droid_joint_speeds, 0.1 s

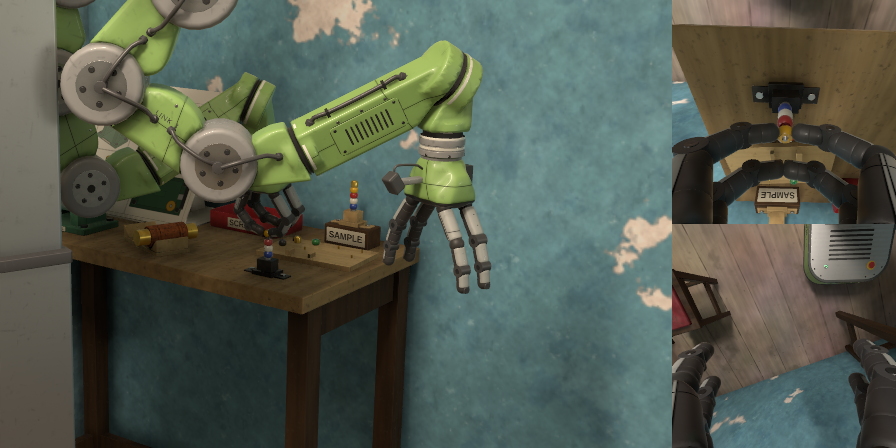R joints 33 -41 85 75 106 164 -17, 347 -370 981, 0 0 -100, 0 100 0, 126, tips 18 -74 147, 18 74 147, -18 74 147, -18 -74 147. L joints -11 -9 14 116 122 133 69, 449 166 895, 27 10 -96, -35 94 0, 9, tips 18 13 131, 18 -12 130, -18 -6 131, -18 6 131. Torso joints 758. Base. Camera -628 -1428 1395, 59 77 -24, 80 -60 3

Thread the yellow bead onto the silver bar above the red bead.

[0.00, 0.00, 0.00, 0.00, 0.00, 0.00, 0.00, 0.00, 0.000, 0.000, 0.000, 0.000, 0.000, 0.000, 0.000, 0.000, 0.000, 0.000, 0.000, 0.000, 0.00, 0.01, -0.03, -0.02, 0.04, -0.07, 0.05, 1.00, 0.000, 0.000, 0.000, 0.000, 0.000, 0.000, 0.000, 0.000, 0.000, 0.000, 0.000, 0.000, 0.000, 0.000, 0.000, 0.00]
